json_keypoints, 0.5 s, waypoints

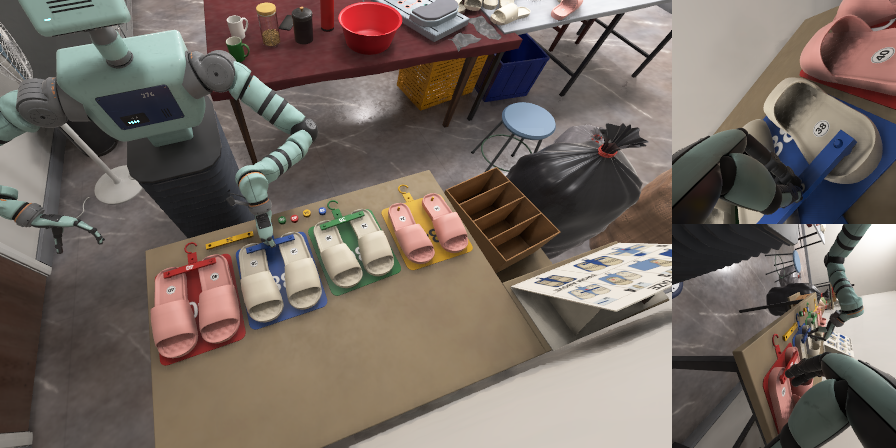R 398 -261 925, 54 1 -84, -1 100 0, 81, tips 12 -13 102, 18 92 103, 4 92 104. L 509 238 848, 1 4 -100, -100 -1 -1, 0, tips 12 -33 105, 17 -42 105, 4 -42 104. Base. Camera 992 292 1715, -48 16 -86, 32 95 0
{"right": {"points": [332.4, -261.8, 1026.2, 398.2, -310.9, 925.3, 396.9, -210.3, 925.6], "thumb": [12.3, -13.4, 102.2], "index": [18.3, 92.1, 102.7], "middle": [3.7, 92.0, 104.3]}, "left": {"points": [508.6, 232.7, 967.9, 499.4, 237.4, 848.0, 519.4, 237.6, 848.1], "thumb": [12.1, -33.1, 104.5], "index": [17.4, -41.7, 105.3], "middle": [3.7, -42.2, 104.5]}, "base": [0.0, 0.0, 0.000]}

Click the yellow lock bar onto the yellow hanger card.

{"right": {"points": [333.9, -260.7, 1026.7, 399.6, -309.8, 925.7, 398.3, -209.2, 926.1], "thumb": [12.4, -13.3, 102.3], "index": [18.3, 91.3, 103.2], "middle": [3.8, 92.3, 104.3]}, "left": {"points": [482.4, 182.6, 1006.1, 459.4, 185.3, 886.1, 505.6, 185.8, 886.1], "thumb": [12.6, -18.0, 104.2], "index": [18.0, -58.6, 105.5], "middle": [3.6, -60.3, 105.4]}, "base": [0.1, -0.2, 0.000]}
